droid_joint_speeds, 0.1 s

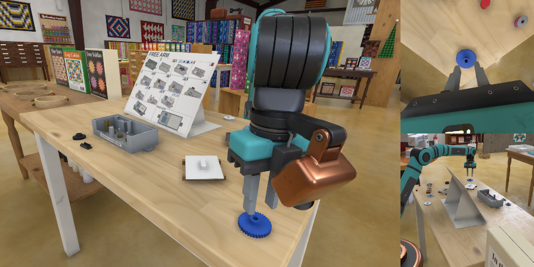R joints -21 32 67 0 81 -34, 906 325 52, 0 1 -100, -82 57 1, 32. Base. Camera 1200 398 277, -78 -51 -36, -56 83 4

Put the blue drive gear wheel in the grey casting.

[0.01, -0.01, 0.10, 0.00, -0.10, -0.02, 0.71, 0.000, 0.000, 0.00]
